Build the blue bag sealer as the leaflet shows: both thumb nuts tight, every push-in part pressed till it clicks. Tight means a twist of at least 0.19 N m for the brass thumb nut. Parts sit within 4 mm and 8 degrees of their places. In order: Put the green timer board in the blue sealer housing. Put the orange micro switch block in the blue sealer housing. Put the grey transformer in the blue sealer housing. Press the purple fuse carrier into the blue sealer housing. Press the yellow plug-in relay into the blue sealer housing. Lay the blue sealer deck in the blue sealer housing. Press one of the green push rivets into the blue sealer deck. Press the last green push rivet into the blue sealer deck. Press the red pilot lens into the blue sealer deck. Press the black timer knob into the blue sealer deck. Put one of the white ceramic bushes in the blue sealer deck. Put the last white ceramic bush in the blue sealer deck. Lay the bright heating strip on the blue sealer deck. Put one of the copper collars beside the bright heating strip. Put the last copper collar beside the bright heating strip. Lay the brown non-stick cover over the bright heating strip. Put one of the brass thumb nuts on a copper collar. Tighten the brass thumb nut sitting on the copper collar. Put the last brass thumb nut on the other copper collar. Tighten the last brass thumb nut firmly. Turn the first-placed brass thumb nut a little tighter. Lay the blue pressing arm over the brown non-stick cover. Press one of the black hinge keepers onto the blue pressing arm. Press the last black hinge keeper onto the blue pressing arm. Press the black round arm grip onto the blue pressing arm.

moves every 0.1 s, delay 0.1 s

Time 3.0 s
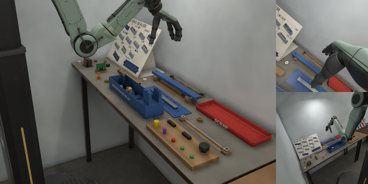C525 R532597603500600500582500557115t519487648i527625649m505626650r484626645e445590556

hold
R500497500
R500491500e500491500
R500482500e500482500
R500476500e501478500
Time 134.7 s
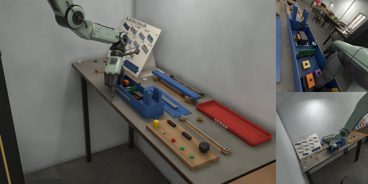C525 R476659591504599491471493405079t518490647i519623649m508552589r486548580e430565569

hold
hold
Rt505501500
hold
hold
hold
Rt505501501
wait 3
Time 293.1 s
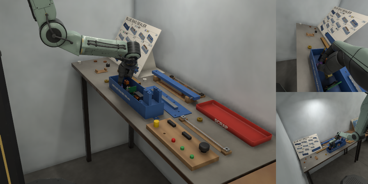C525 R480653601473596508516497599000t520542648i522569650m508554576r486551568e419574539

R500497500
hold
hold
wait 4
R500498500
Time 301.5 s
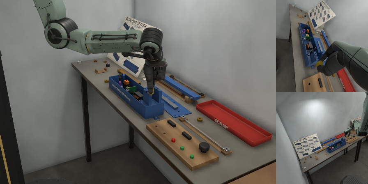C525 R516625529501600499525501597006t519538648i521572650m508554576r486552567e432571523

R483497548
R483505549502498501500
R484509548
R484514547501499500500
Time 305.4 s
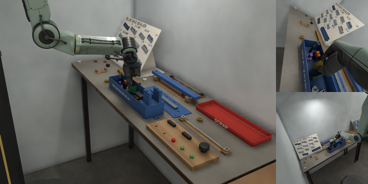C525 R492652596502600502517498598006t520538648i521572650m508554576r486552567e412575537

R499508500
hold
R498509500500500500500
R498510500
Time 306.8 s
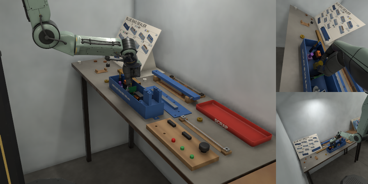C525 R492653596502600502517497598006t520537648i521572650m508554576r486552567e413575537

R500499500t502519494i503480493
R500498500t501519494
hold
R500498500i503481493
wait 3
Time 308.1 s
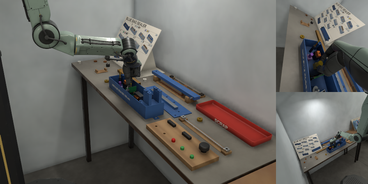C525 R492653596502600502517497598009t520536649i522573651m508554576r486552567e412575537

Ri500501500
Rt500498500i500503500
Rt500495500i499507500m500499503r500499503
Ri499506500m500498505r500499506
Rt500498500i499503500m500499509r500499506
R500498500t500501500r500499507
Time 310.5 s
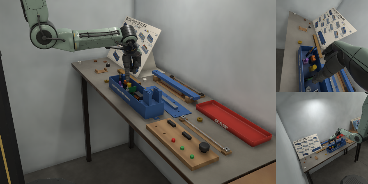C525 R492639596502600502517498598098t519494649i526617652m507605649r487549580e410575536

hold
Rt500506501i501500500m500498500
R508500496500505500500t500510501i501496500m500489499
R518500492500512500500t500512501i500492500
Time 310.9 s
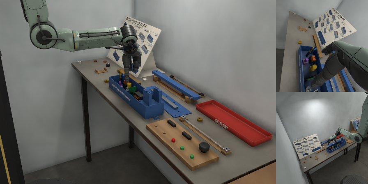C525 R492639596502600502517498598115t519488648i530623650m508623650r487549580e410575536

R523500490500515501500t500511500i500492499m500492500
R524500489500514500500t500511500i500494498m500492500
R524500489499514500500t500511500i500494499m500490500
R522501490499515500500t500511500i500493500m500489500
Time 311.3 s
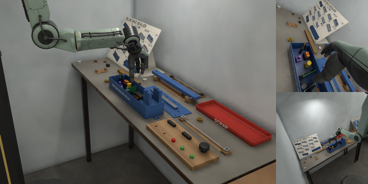C525 R501639592501600502536498593089t520503649i530612650m508610650r487549580e412575536

R522502490500515500500t500511500i500490500m500489500
R523502489500515500500t500511500i500489500m500489500
R523502489499514500500t500510500i500489500m500489500
R522503490499514500500t500509500i500489500m500489500
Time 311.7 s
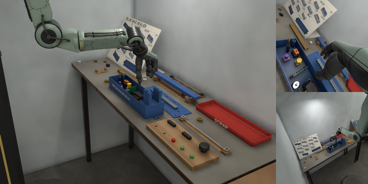C525 R512640587501600501557499582063t520516649i530602650m508596650r487549580e416575537

R523503490499515499500t500508500i500489500m500490500
R523503490500515499500t500507500i500489500m500495500
R522503490500514500500t500502500i500495500m500497500
R522503489499514500500t500502500i500495500
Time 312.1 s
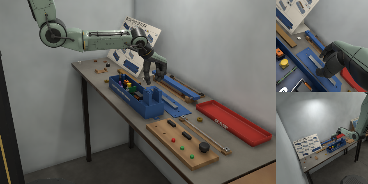C525 R522642583500600501574499567040t520527649i530588650m508584650r487549580e420574538

R522504490499514499500i500499500m500498500
R519505491499512500500t500499500m501500500
R514507494500509500500t500501500i500499500
R508510496500506499500t500508498i500495499m500497499r500500498
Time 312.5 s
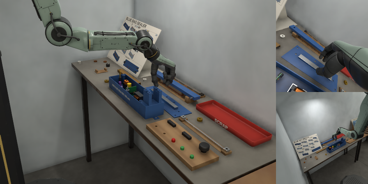C525 R531644578500600500586500551036t520528649i530584650m508582650r487549580e426573539

R503513498t500501500i500499500m499500500r500499500
R501513500m500501500r500500501
R500513500t500497501m500502501r500500501
R499511500
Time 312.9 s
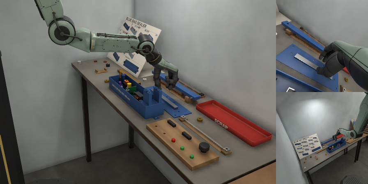C525 R534649577500600500589500546033t520530648i530582650m508582649r487548579e428572539

R499508500
R500505500
hold
hold
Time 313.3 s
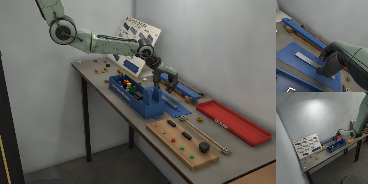C525 R534653577500600500589500546035t520529649i530583650m508583650r487548580e429572540

hold
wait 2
R500510499500499501500
R500518498
R501517499
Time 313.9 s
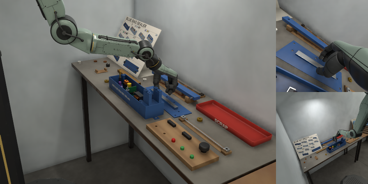C525 R534656577499600500588500547035t520529649i530583650m508583650r487548580e430571540

R500513500t500502500i500498500m500498500
R499508500t500506500i500495500m500494500
R500505500500499500500t500509500i500492500m500491500
Rt500511500i500490500m500489500
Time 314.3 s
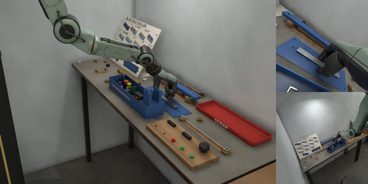C525 R534661577499600500588500547028t520533649i530580650m508580650r487548580e432571540

Rt500510500i500490500m500494500
Rt500504500i500495500m500499500
Rt500504498i500499499m500497498
Rt501510496i499496498m500494497r500500497
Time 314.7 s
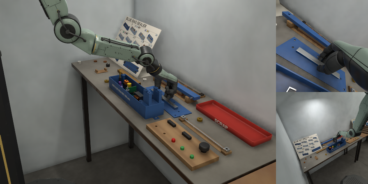C525 R534661577499600500588500548017t520538650i531573651m508574651r487548580e433570540

Rt501516494i499493497m500491496r500500496
Rt501517495
Ri499492497r500500497
Rm499491497r500500497
Rr500500497
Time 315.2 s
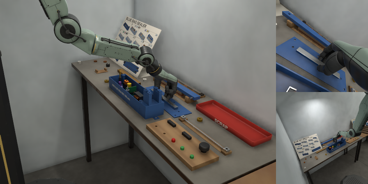C525 R534661577499600500588500548015t520539648i531573650m509573650r487548576e433570540

R499499500r500501497
R499492500r500501497
R500482500
R501469500r500501497
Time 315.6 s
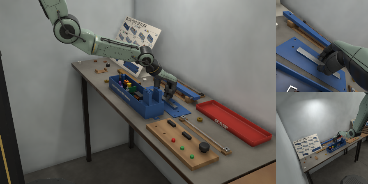C525 R533660577499600500588501548015t520539649i531573650m508573650r487549572e432571540

R498461501500499500500
R494460503500494500500
R490465505500489500500t502516495r500501498
R486475506500485500500
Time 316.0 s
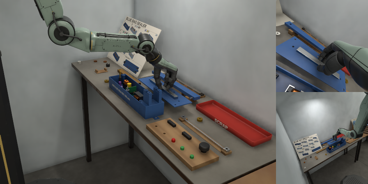C525 R532645577500600500586500551015t520539649i531573650m508573650r487550569e427572539

R484483507500483500500
R483486507500482501500
R483485507500482501500
R483486507501482500500
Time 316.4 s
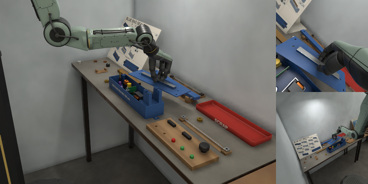C525 R525637580500600499571500571015t520539649i531573650m508573650r487551567e424573538

R483486508501482500500
R483487508500482501500
R483489507500482501500
R483493507501482501500
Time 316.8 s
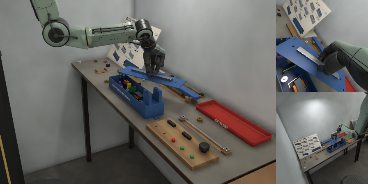C525 R518632583500600499549500587015t520539649i531573650m508573650r487551567e423573537

R482496508501482501500
R482500508500482501500
R483502507500482500500
R483503507501482500500
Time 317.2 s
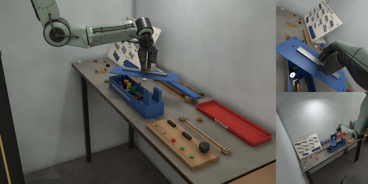C525 R509630587500600500523500597015t520539649i531573650m508573650r487551567e424573538

R483504508501483501500
R483505507500483501500
R482505507500482501500
R482505507500482500500
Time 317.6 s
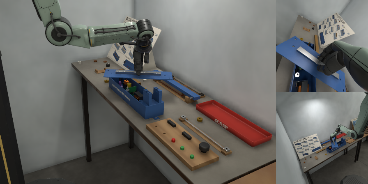C525 R502633590500600500496500600015t520539649i531573650m508573650r487551567e425573539

R482505508500483500500
R482505508500483501500
R483506507500483501500
R484507506500484500500
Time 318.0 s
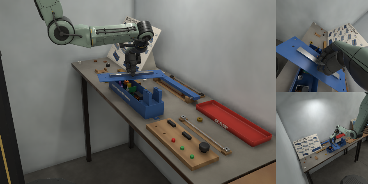C525 R494636593500600500469500595015t520539649i531573650m508573650r487551567e426572541

R486509505500486500500
R491512504500491501500
R497514501
R500511500
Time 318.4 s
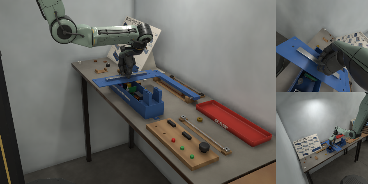C525 R488641596500600500450500587015t520539649i531573650m508573650r487551567e428572543

R500506500
R500504500
R500505500t500512496i499494498m499494497
R500503500t500504499i500498500m500498499
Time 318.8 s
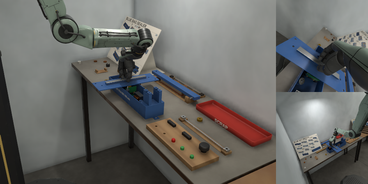C525 R488645596499600500450500587015t520539649i531573650m508573650r487551567e429571543

Rt500499500i500501500m500501500
hold
Rt500499500i500501500m500501500
Rt500499500i500501500m500501500
Rt500497500i500503500m500503500
Rt500493500i500507500m500509500r500499504
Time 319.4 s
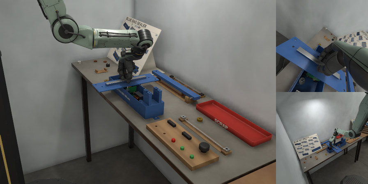C525 R488646596499600500450500587019t520537649i531575650m508574650r487551567e429571543

Rt500490500i500507500m500510500r500497507
Rt499491500m500506500r500498509
Rt499493500r500499507
Rr500500505
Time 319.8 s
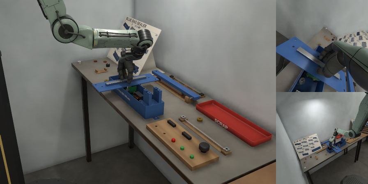C525 R488646596499600500450500587035t520528649i531582650m508583650r487549574e429571543

Rr500500503
Rt499500500m500500499r500500502
Rt500503500
Rt500507499i499497499m500497499
Rt501513498i499494499m500494499r500500497
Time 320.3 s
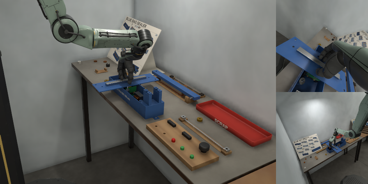C525 R488646596499600500450500587038t519525649i531582650m508583649r487549579e429571543

R500499500t501516496i499492498m500492498
R500494500t501513497r500500496
R500490499t499493502i501506501m500505501r500500503
R500489499t499488503m500507502
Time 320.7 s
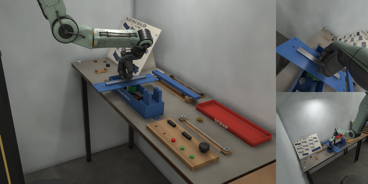C525 R488645596499600500450500587016t520540646i530575648m508576648r487549576e429571543

R500490500t499488503
R500493500t500496501
R500496500500503500500
R500498500500519500500
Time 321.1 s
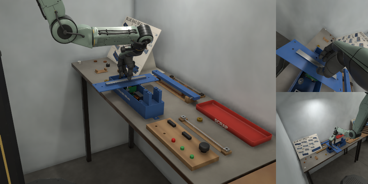C525 R488641595499600500450500587034t519529649i531583650m508582649r487549580e428572543

R500500500500537500500
R499500499500542500500
R499499499500540500500
R500500500500537499500
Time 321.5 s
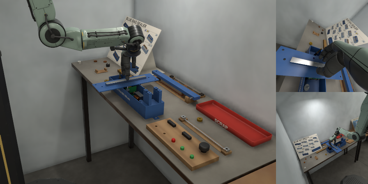C525 R488640595499600500493500600034t519530649i531583650m508582649r487549580e415575538

R500501501500533499500
R500500501500530499500
R500500500500528499500
R499500500500526499500
